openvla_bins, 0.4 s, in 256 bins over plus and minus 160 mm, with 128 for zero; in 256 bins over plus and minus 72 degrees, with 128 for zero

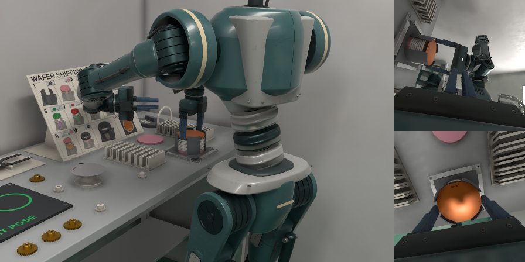R -19 2 1577, -8 94 33, 51 -25 82, 99. L -142 -92 1541, 100 1 8, 3 -96 -28, 12. Base. Camera 533, 4 -96 -29

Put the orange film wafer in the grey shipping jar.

128 132 129 128 128 128 223 128 128 128 128 128 128 28 128 128 128
